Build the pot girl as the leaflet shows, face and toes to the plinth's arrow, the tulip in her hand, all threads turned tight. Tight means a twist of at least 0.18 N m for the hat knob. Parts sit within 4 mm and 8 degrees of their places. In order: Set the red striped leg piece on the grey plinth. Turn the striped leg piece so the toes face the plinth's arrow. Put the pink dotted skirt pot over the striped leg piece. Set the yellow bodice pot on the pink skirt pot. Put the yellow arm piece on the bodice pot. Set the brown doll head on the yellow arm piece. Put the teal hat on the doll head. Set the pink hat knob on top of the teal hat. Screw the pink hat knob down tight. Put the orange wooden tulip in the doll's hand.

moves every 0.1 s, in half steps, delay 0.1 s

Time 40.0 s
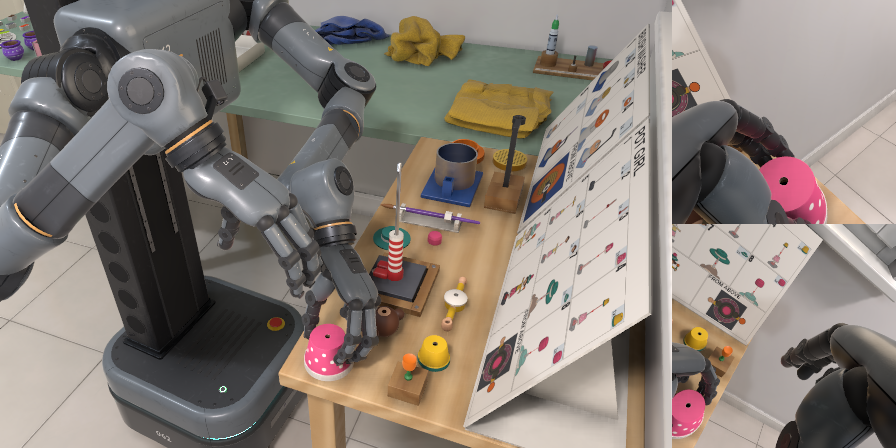C537 R477610382500600500588499453096t517487622i529606623m506607625r482607621e386620395 L493660393468588464428501569051t517487623i526422625m506418624r487459560e501622518

L508426512500516500500
L513402520500522500500e539444516
L523388531500524500500r500499499
L528384537500524500500
L531386542501524501500
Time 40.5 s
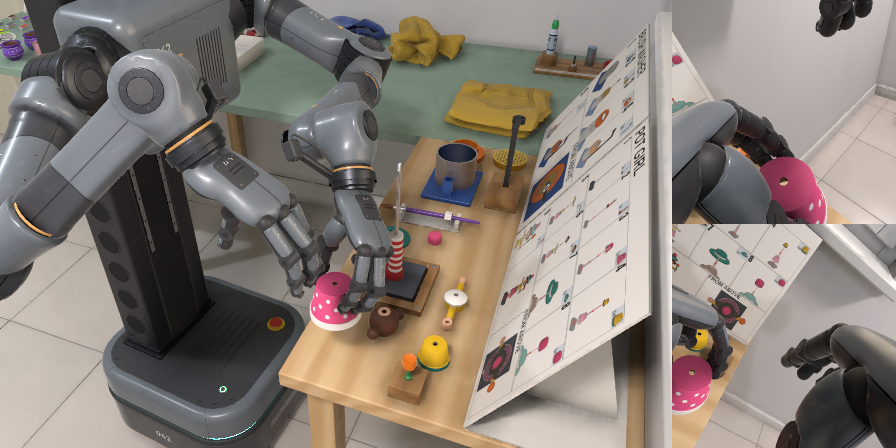C537 R477610382500600500588499453096t517487622i529606623m506607625r482607621e385620395 L497636398462587470440502580050t517487623i526422625m506418624r487458557e509612522

L533390548501524501500
L537394555500526500500
L541398563500526500500
L547404568501528501500
L551416573501530501500
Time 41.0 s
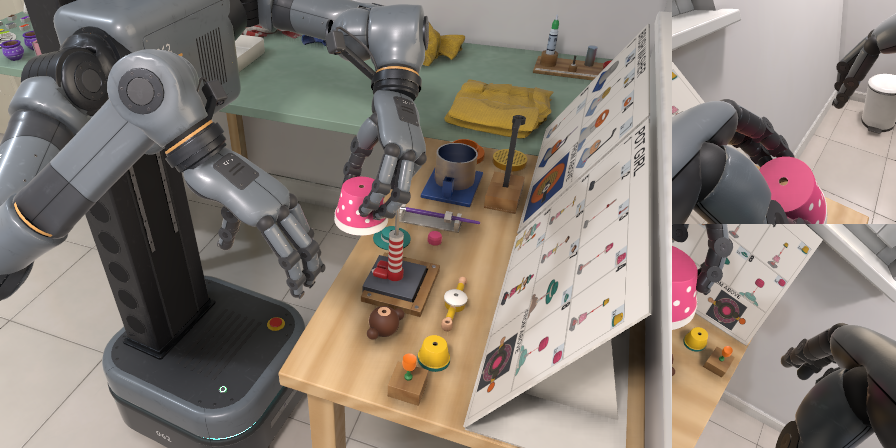C537 R477610382500600500588499453096t517487622i529606623m506607625r482607621e385620395 L507608413456587479460501591050t517487623i526422625m506418624r486458557e517599530

L554438576500534500500
L552464574500536500500
L540496558501534501500e505494514
L527524538501532501500e501502504
L513548518503520500500
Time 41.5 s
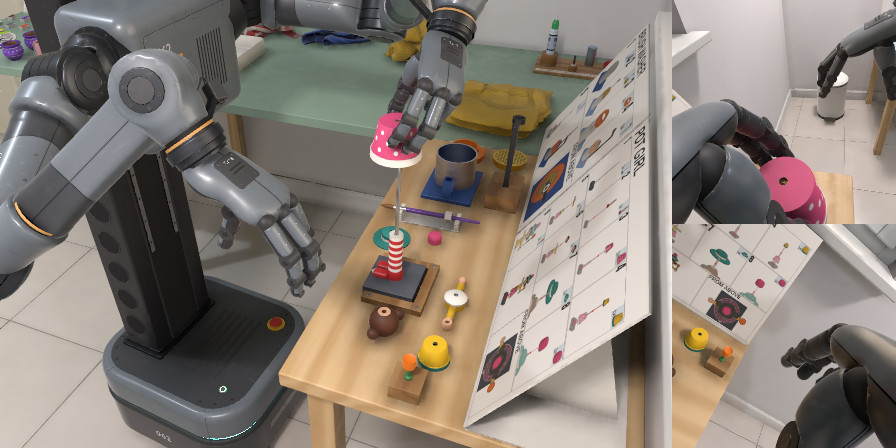C537 R477610382500600500588499453096t517487622i529606623m506607625r482607621e385620395 L519598431451587494489501599050t517487623i526422625m506418624r486458557e520593538

L504560504503508500500t503481497
L501558501
L500546500
L500524500
L499506501
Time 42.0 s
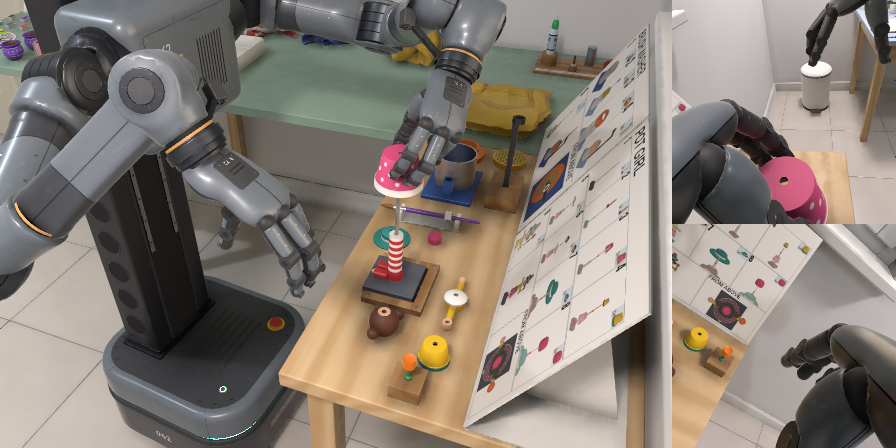C537 R477610382500600500588499453096t517487622i529606623m506607625r482607621e386620395 L521612432451587498496500600050t518487623i526422625m506418624r486458557e520600539

L499500501
hold
hold
L500504500499500499500
L500508500
L500510503499500499500
